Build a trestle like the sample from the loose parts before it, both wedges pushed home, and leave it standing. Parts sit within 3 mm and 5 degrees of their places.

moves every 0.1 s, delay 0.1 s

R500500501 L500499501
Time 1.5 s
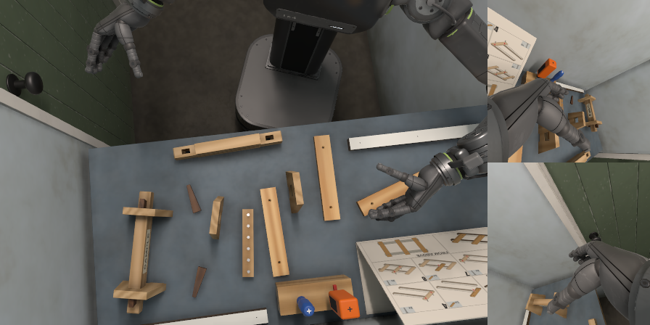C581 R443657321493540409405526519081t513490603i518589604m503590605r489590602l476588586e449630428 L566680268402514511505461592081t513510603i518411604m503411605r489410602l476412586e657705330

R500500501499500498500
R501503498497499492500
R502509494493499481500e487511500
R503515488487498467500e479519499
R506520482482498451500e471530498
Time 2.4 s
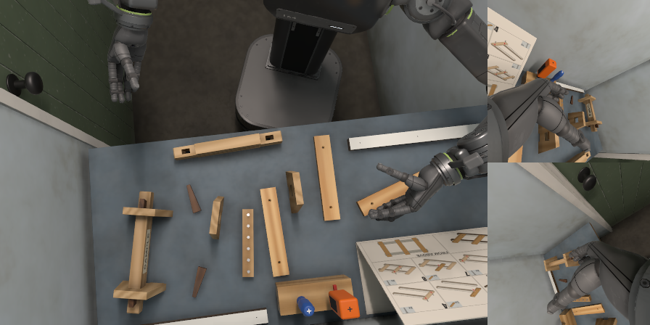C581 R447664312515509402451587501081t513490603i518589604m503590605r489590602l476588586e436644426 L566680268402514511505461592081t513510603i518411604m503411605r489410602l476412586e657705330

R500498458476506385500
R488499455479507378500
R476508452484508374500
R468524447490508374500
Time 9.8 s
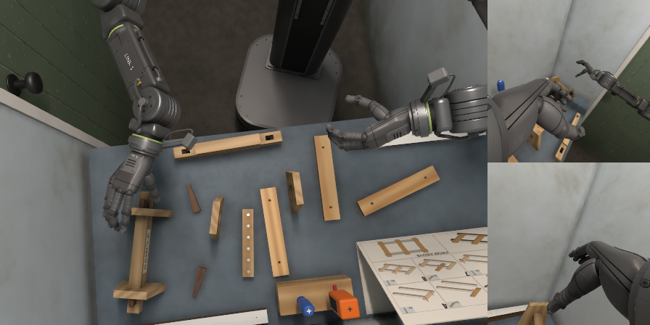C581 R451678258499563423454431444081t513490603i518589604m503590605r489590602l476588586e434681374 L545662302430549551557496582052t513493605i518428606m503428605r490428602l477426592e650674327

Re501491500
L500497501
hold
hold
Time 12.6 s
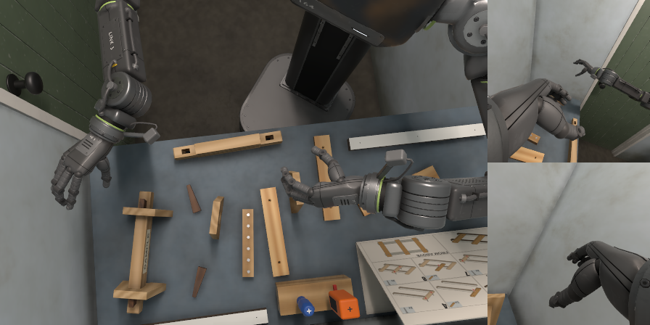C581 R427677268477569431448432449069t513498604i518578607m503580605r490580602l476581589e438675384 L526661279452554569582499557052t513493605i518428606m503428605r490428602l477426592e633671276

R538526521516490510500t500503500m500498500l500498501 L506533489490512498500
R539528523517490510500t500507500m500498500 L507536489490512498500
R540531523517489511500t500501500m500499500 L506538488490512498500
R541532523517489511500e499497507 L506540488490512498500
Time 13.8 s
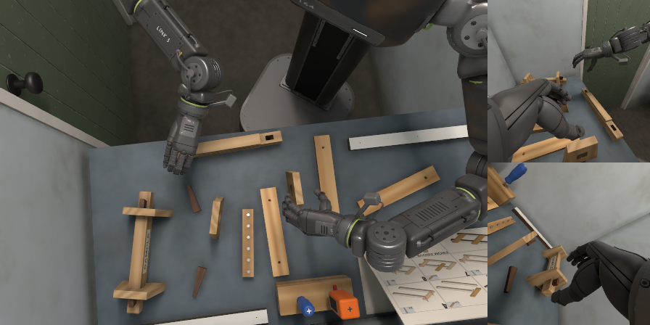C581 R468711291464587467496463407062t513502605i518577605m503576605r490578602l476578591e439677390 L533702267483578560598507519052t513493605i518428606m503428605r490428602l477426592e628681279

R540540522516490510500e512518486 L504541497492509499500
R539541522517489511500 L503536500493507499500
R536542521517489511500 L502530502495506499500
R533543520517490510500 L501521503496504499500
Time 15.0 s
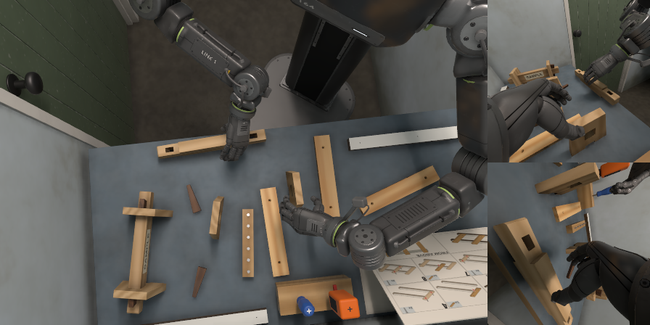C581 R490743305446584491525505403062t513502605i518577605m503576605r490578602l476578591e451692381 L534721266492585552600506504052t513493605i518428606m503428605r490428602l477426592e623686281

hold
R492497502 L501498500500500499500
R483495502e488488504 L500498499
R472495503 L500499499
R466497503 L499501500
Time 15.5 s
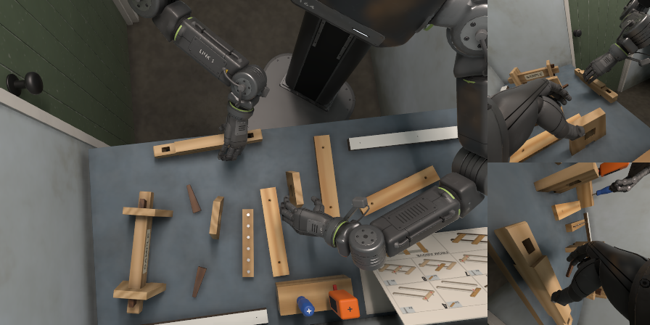C581 R487742305446584490525505403062t513502605i518577605m503576605r490578602l476578591e448689382 L534721266493585553600505504052t513493605i518428606m503428605r490428602l477426592e623686281

R469502503
R476506503 L500501501
R486505502
R494503501501500500500
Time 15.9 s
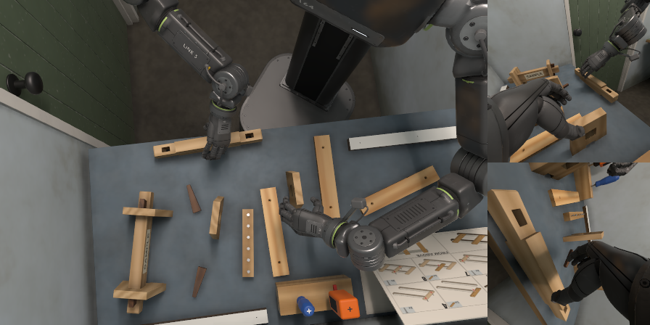C581 R477743306447584490525505403062t513502605i518577605m503576605r490578602l476578591e444685385 L534721266493585553600505504052t513493605i518428606m503428605r490428602l477426592e623686281

hold
hold
hold
R497510501499500500500t500502500i500498500m500497500r500497500l500497501 L500508504t500497500i500502500m500503500r500503500l500501500
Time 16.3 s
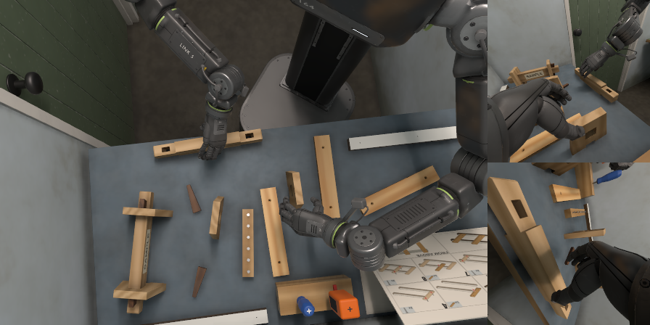C581 R476744306447584491525506403062t513502605i518577605m503576605r490578602l476578591e444684386 L534721265493585553600505504052t513493605i518428606m503428605r490428602l477426592e623686281

R494520501t500505500i500495500m500495500r500495500l500495501 L500518507t500495500i500504500m500505500r500505500l500504500
R491528501m500495500r500495500 L499526510i500504500m500505500r500505500
R490529500t500504500i500495500m500495500r500495500l500495500 L499528510t500496500i500505500m500505500r500505500l499503500
R491526500t500504500i500495500m500495500r500495500l500495500 L499524509t500496500i500505500m500505500r500505500l499503500
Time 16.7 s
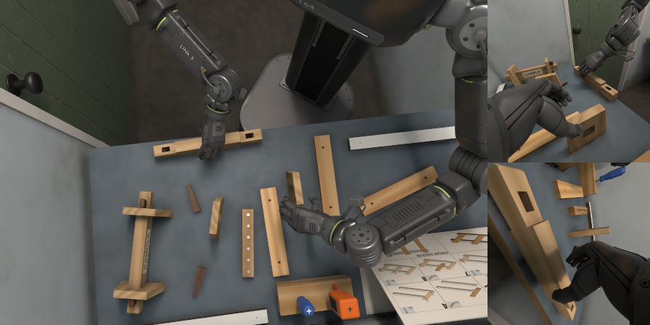C581 R474750306447584491525505403053t513506605i518572605m503571605r490573602l477573592e445686387 L534727267493585553600505504043t513489605i518432606m503433605r490433602l477430592e622689283

R493521500t500504500i500495500m500495500r500495500l500495500 L500519507t500496500i500505500m500505500r500505500l500503500
R496512500t500504500i500495500m500495500r500495500l500495500 L500511505t500496500i500506500m500505500r500505500l500503500
Rt500504500i500495500m500495500r500495500l500495500 Lt500496500i500506500m500505500r500505500l500503500
Rt500504500i500495500m500495500r500495500l500495500 Lt500496500i500506500m500505500r500505500l500503500
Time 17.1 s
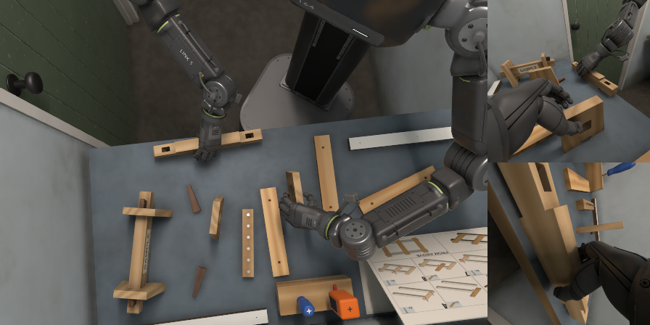C581 R471757306446584491525505403042t513511605i518566605m504565605r490566602l477566592e446688387 L534733269493585553600505504032t513484605i518439606m504440605r490439602l477434592e622691285

R501500501t500504500i500495500m500495500r500495500l500495500 Lt500495500i500506500m500505500r500505500l500503500
Rt500504500i500495500m500495500r500495500l500495500 Lt500495500i500506500m500505500r500505500l500503500
Rt500505500i500495500m500495500r500495500l500495500 Lt500495500i500506500m500505500r500505500l500504500
Rt500505500i500494500m500495500r500495500l500495500 Lt500495500i500506500m500505500r500505500l500504500
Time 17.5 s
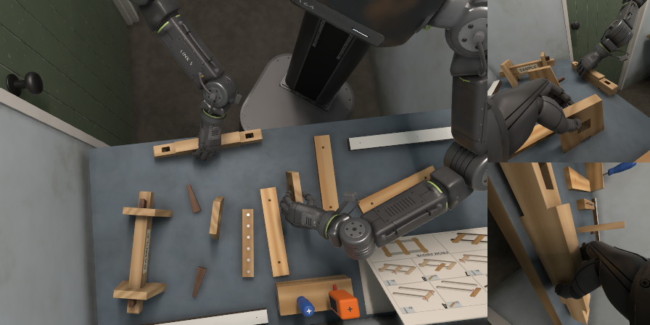C581 R471757306447584491525505403032t513515605i518560605m504560605r490561602l477560592e447688387 L534734269493585553600505504021t513479605i518446606m504445605r490445602l477437592e622691285

Rt500505500i500494500m500495500r500495500l500495500 Lt500495500i500506500m500505500r500505500l500504500
Rt500502500i500498500m500499500r500494500l500496500 Lt499500500i500501500m500505500r500505500l500505500
Rt501515496i500493497m500497498 Li500501499m500506500r500505500l500505500
Rt503529490i500487495m500494497 Lt500489497i500508498m500502499r500507500l500508500
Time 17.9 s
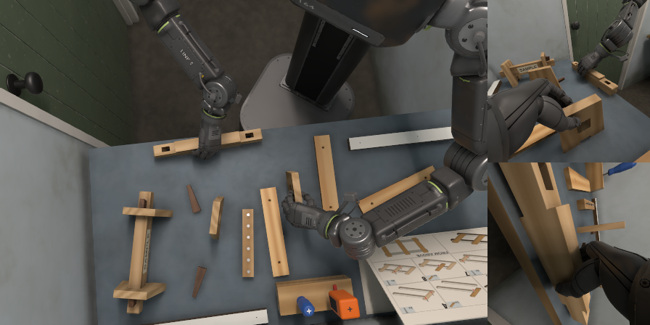C581 R471757306447584491525505403027t513516605i518557606m504556606r490554602l477554592e447688387 L534733269493585553600505504016t513479605i518449606m504451606r490452602l477443592e622691285

Rt504536485i499482493m500491496r500494498 Lt502474491i499514495m500504497l500512500
Rt503534486 Lt504463484i499519492m500506496r501505498
Rt503534486i499480493m500490496l501497499 Lt504462482i499520491m500508496r501507497
Li500521490
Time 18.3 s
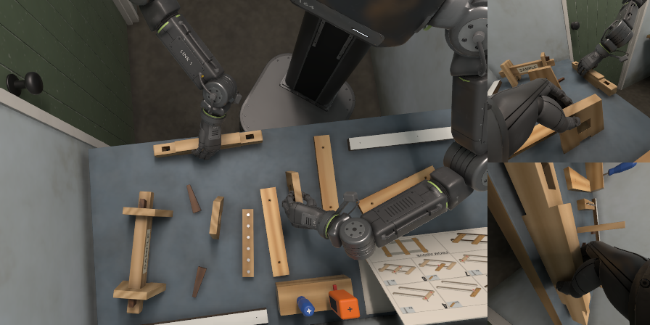C581 R471757306447584491525505403024t514520604i517557605m503556605r489554603l477553592e446688387 L534733269493585552600505504012t513476605i514451606m503452605r489455603l476455592e622691285

Rl500498500 Li502522490m501508496
hold
Lt501464482
R500494501 L500495501
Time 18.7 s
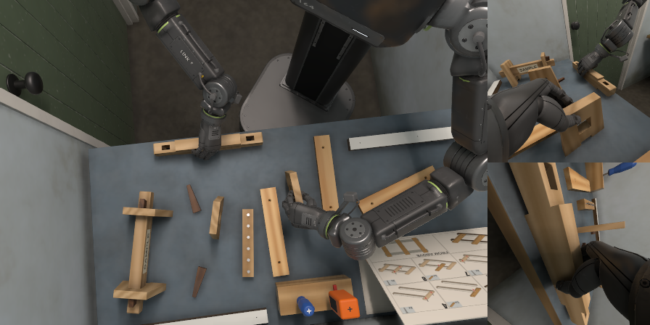C581 R471757306447584491525505403024t514520604i517557605m502555605r489553602l477552592e446688387 L534734269493585553600505504012t515476605i519451606m503452605r489455603l477456592e622691285

R500482501t501534486i500479493r501494498e494491499 L500486501
R506468498499497500500e490487497 L500475499500499501500
R516457494499491501500 L499464495499496501500
R529453489500485501500t499534485 L497458487499491501500
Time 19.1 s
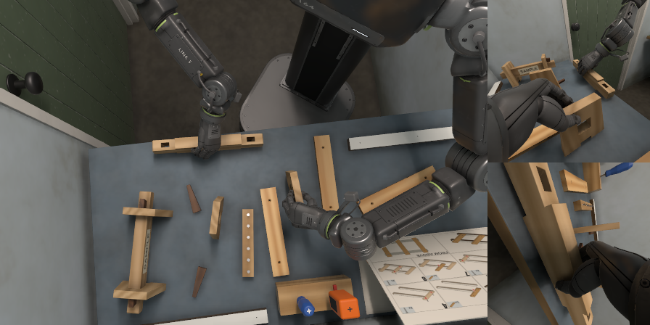C581 R472751305447584489527505404024t515520604i516557606m502555605r489552602l477551592e444684386 L533729269493585552600506505012t515476605i519451606m503452605r489455603l477456592e623689284

R540455485500482501500 L495456477499487501500
R548460481500480500500 L492460469499484501500t500464482r501507497e500485488
R552464479500480500500 L491464463499482502500e497486487
R554467478500479500500 L489468461499481502500
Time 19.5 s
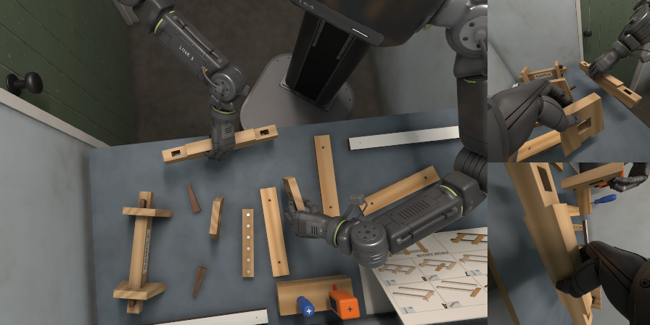C581 R486736299449583478546505412024t514520604i516557606m502555605r489552602l477551592e444683378 L531715261484586549598507520012t515476605i519451606m503452605r489455603l477456592e624684280

R556470478499479500500 L490472460499481502500
R557473478499479500500t498534485i501479492e513499455 L490475461498481502500
R558476478499479500500e516498453 L490479463498482502500
R558479478500479500500e520496452 L491484466498481502500
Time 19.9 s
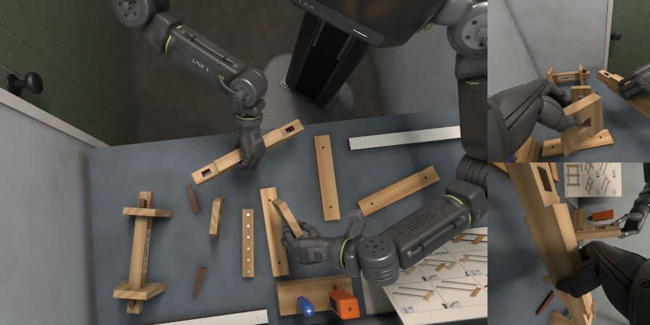C581 R505726291456583466566505425024t514520604i517557606m502555605r489553602l477551592e448683364 L527706247472586543591509541012t515476605i519451606m503452605r489455603l477456592e622681276

R559482477500479500500e523496452 L492490469498481502500
R559488476500478500500e526495454 L494498473498481502500t499464482m501507497r502508496
R559495476499477500500e528495456 L496508478498481502500
R555506478499478500500 L499518487498483501500
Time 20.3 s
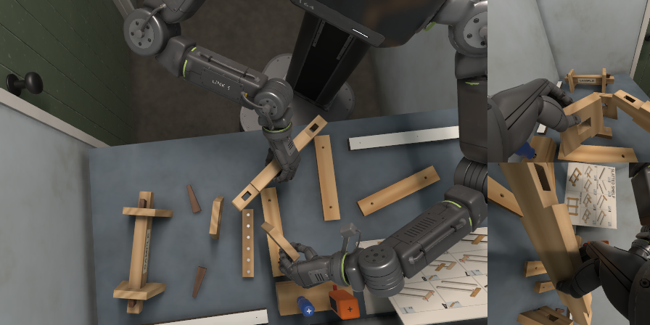C581 R525721283465583456583506444024t513519604i518556605m503555605r489553602l477552592e457682348 L524703236462586535580512559012t515476605i519451606m504452605r490455603l477456592e621681276

R548519482499479500500 L502528498498486501500
R535527487499483499500 L504531506499490501500
R521528493500488499500 L505528510499493501500
R509521498500494499500 L504519510
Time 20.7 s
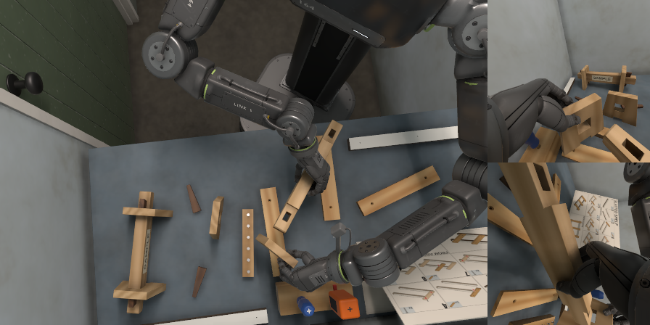C581 R540726276474582449593506463024t513519604i518556605m503555605r489553602l477552592e464682341 L524711233456586527570513570012t515476605i519451606m504452605r490455603l477456592e622684279

R502512501 L502510507
hold
R499501501
hold
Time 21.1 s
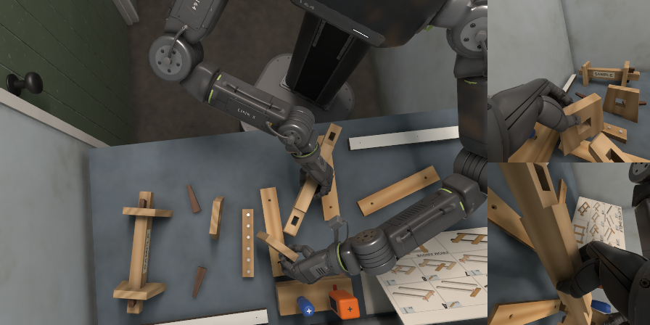C581 R542732275478582448595506468024t513519604i518556605m503555605r489553602l477552592e466684341 L525716235455585525568514572012t514476605i519451606m504452605r490455603l477456592e624686281

hold
Rt498534485i499480493m501491497l500498499
hold
R499499502 L499498502t498465483i497523489m499507497
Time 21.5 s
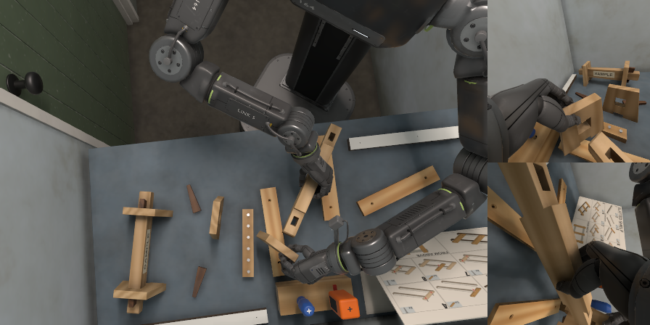C581 R542732275478582448595506468024t513519604i518556605m503555605r489553602l477552592e466684341 L525716235455586526568514572012t514476605i519451606m504452605r490455603l477456592e624686281

L499498503
hold
hold
hold
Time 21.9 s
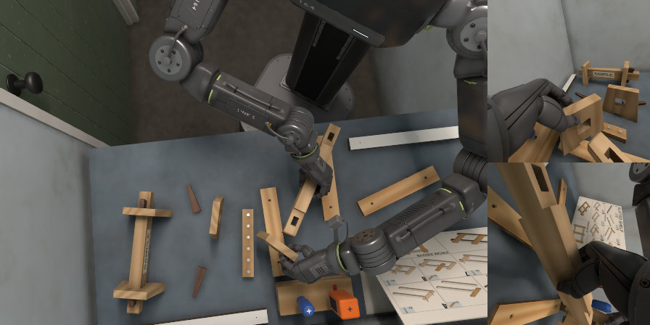C581 R542732275478582448595505468024t512519604i517556605m503555605r489553602l476552591e466684341 L525716236455585526568514572012t514476605i518451606m503452605r490455603l477456592e624686281

L501499506499501500500
L502500511498502499500
L503500515497503499500
L503500516497503500500
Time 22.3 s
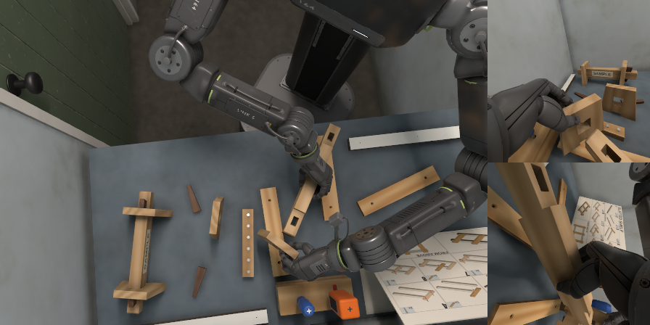C581 R542732275478582448595505468024t512519604i517556605m503555605r489553602l476552591e466684341 L526716238456586525569515571012t514476605i518451606m503452605r490455603l477456592e626686282

L504499514498503500500
L504500510
L504499507
L503499506
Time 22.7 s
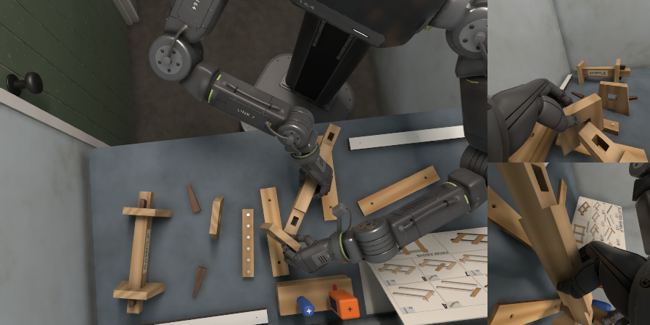C581 R542732275478582448595505468024t512519604i517556605m503555605r489553602l476552591e466684341 L527717241457587524571516569012t514476605i518451606m503452605r490455603l477456592e628686283

L504499504
L505499502
L505499500
L505499500500499500500
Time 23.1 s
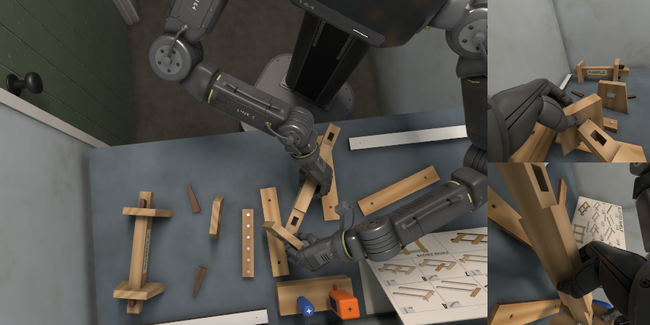C581 R542732275478582448595505468024t512519604i517556605m503555605r489553602l476552591e466684341 L529717242457587525571516569012t514476605i518451606m503452605r490455603l477456592e630685284

L505499501500493501500
L505499504500487501500
L504499507500482502500
L503499509500481502500
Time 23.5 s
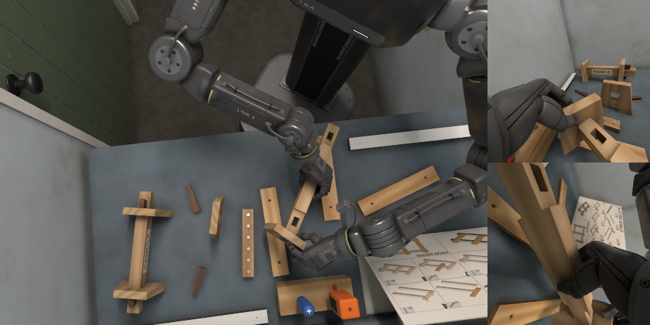C581 R542732275478582448595505468024t512519604i517556605m503555605r489553602l476552591e466684341 L531717242453586519562516577012t514476605i518451606m503452605r490455603l477456592e632687287

L502499508500486502500
L502499507
L500499505500497500500
L500499503t498465483i498523488r501509495
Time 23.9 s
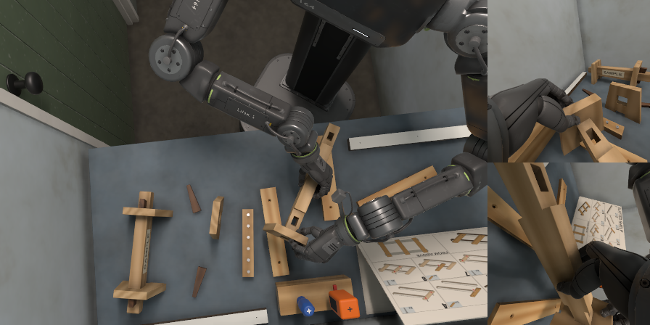C581 R542732275478582448595505468024t512519604i517556605m503555605r489553602l476552591e466684341 L531717244450585513552517584012t514476605i518451606m503452605r490455603l477456592e633690291

hold
hold
L502499505500501500500
L504500508501501501500
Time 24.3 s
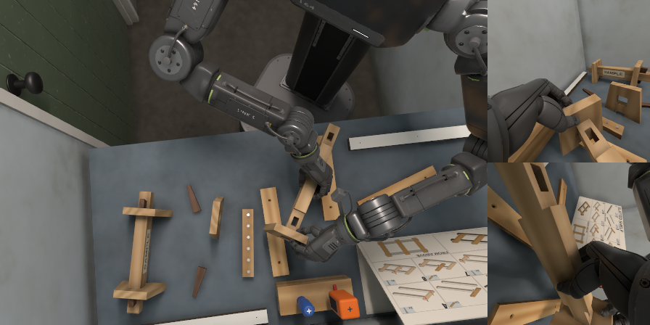C581 R542732275478582448595505468024t512519604i517556605m503555605r489553602l476552591e466684341 L531717244450586513551517584012t513476605i517451606m503452605r490455602l477456592e633690291

L506501513
L507501516
L508500519
L508501520
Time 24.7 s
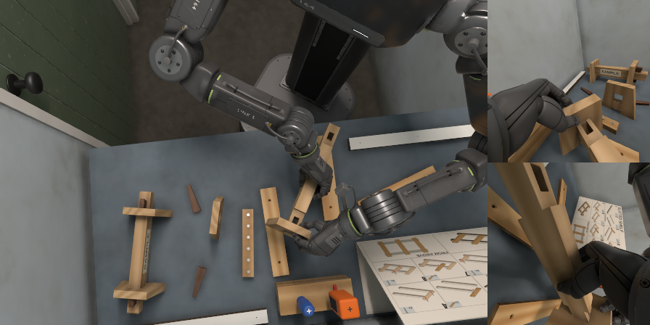C581 R542732275478582448595505468024t512519604i517556605m503555605r489553602l476552591e466684341 L533717248449585515552517584012t513476605i517451606m503452605r490455602l477456592e635690293

L507501519
L506500516
L505500513
L504500510
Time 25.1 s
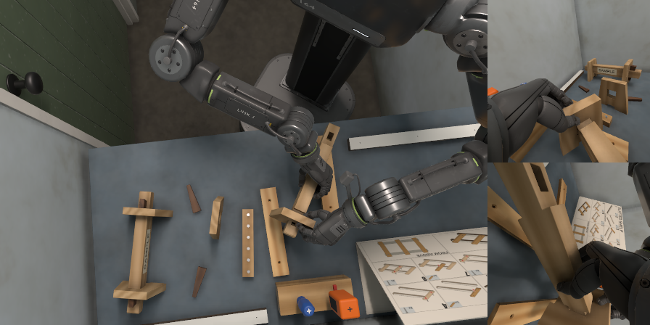C581 R542732275478582448595505468024t512519604i517556605m503555605r489553602l476552591e466684341 L536718254449585515552517584012t513476605i517451606m503452605r490455602l477456592e639690297

Rt500535486i500481493m501492498 L503500508499500500500
L503500508
L502499506
L501499504499500500500
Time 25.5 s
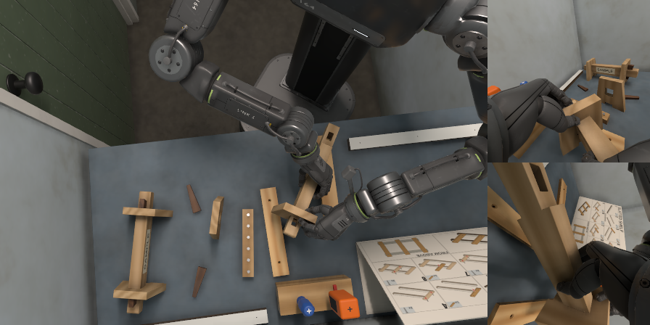C581 R542732275478582448595505468024t512519604i518556605m503555606r489553602l476552591e466684341 L537718256449585514552517584012t513476605i517451606m503452605r490455602l477456592e641690299

hold
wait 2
Lt498481494i500512496m501503499r501504498
Lt500501500i500501500m500501500r500501500
Li500499500m500499500r500499500l500499500
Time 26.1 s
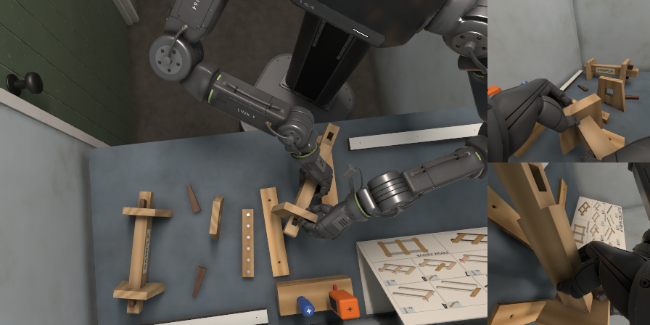C581 R542732275478582448595505468024t512519604i518556605m504555606r489553602l477552591e466684341 L537718256449585513552518584013t513477605i517450606m503452606r490454603l477456592e641690299

Lt500501500i500499500m500499500r500499500l500498500
Lt500501499i500498499m500498499r500498499l500497500
Lt500502499i500498499m500497499r500498499l500496500
Lt500505499i500492499m500491499r500487500l500489500
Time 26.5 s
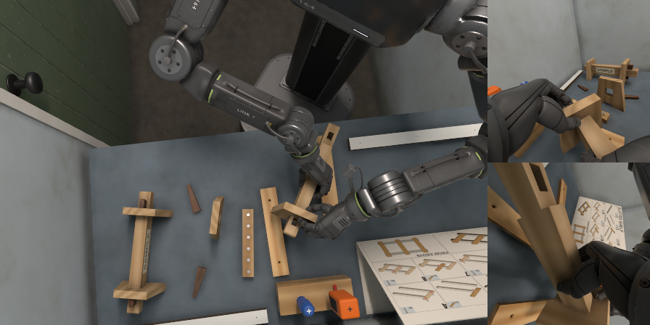C581 R542732275478582448595505468024t512519604i518556605m504555606r489553602l476552591e466684341 L537718256449585513552518584017t513479605i517448606m503450605r489452602l477454592e641690299

Lt500509500i500486499m500486500r500485500l499483500
R500499502t501535486 Lt500512500i500480498m500484500r500483500l500481500
Lt499510500i501486499m500487500l501483499
Li501494500r500491500
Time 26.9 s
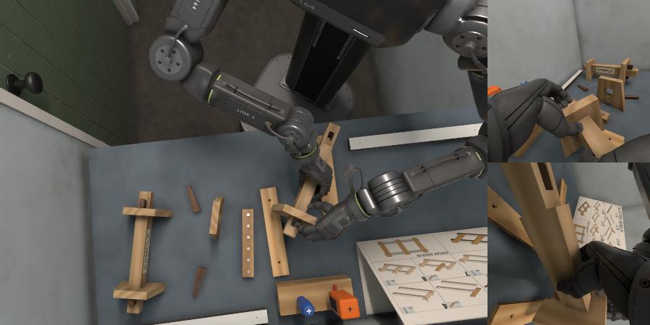C581 R542732275478583448595505468024t512519604i518556605m504555606r489553602l476552591e466684341 L537718256449585513552518584048t513491604i517428604m503432605r489433602l476432592e641690299

Ll501495499
Lt500501500i500501501l500498500
hold
hold
Li500501500
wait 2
L501494501
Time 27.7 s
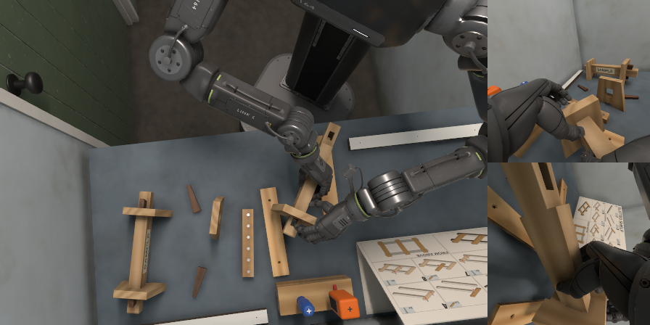C581 R542732275478583448595505468024t512519604i518556605m504555606r489553602l476552591e466684341 L537718256449585513552518584052t512493604i518428605m503429605r489428603l477426592e641690299

L505484500
L508470499499501500500
L510457499498502499500
L506453501495504497500e509473480
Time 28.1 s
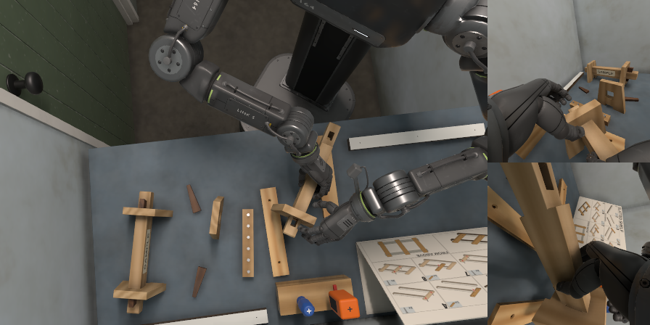C581 R542732275478583448595505468024t512519604i518556605m504555606r489553602l476552591e466684341 L539712256449585513552518583052t512493604i518428605m503429605r489428603l477426592e643687298

L497457504491507494500
R498497502 L488466506487510492500
R495496503 L480475508485512491500
R489493505499502500500 L475483510484513490500
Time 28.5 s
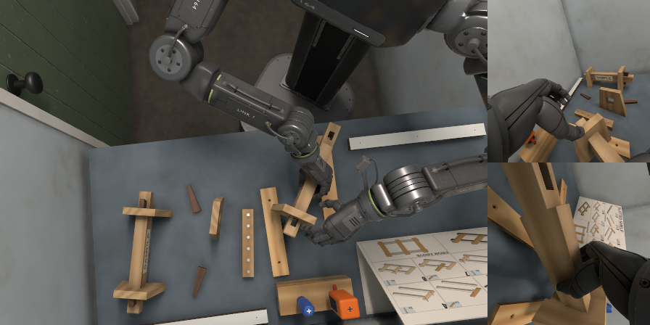C581 R542732275478583448595505468024t512519604i518556605m504555606r489553602l476552591e465684341 L537698256458590506562524575052t512493604i518428605m503429605r489428603l477426592e642681289

R482490508499504500500 L472488511484513490500
R472488512500505500500 L471492512484513490500
R464487515500506500500 L470495512484513490500
R458486517500506500500 L469498512484513490500
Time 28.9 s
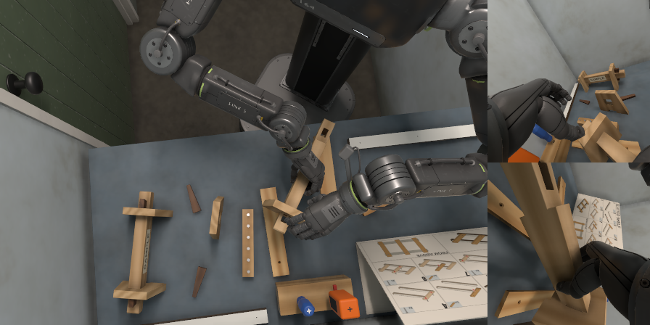C581 R535729278476582449593505464024t512519604i518556605m504555606r489553602l476552591e461683344 L529695259468595496574528561052t512493604i518428605m503429605r489428603l477426592e633683284

R455486519500506500500 L469500512484513490500
R453486519500506501500e467483530 L469502513484513490500
R453487519500506501500e469481531 L468504512484513490500
R453487518500506501500e470480533 L468505512485513490500
